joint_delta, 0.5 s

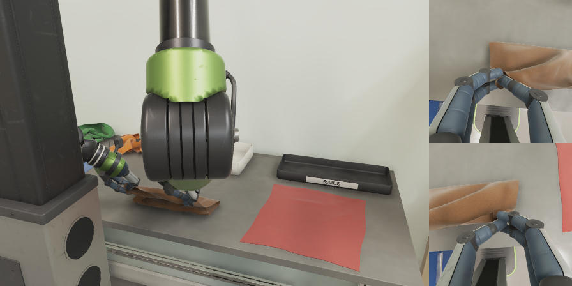R joints -23 -41 111 47 -35 69, 283 -120 78, 55 -2 -84, 1 -100 2, 0, tips 0 2 139, 12 2 143, -12 2 143. L joints -45 -37 109 24 -22 107, 289 62 79, 55 -2 -83, 2 -100 3, 0, tips 0 4 140, 12 -5 143, -12 -5 144. Torso joints 835. Base. Camera -478 -460 566, 88 30 -37, 32 -95 0

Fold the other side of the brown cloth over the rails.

R467514424557562449500t500517489i500484492m500486492 L460514424487571529500t500482490i500515493m500515492 B500500500
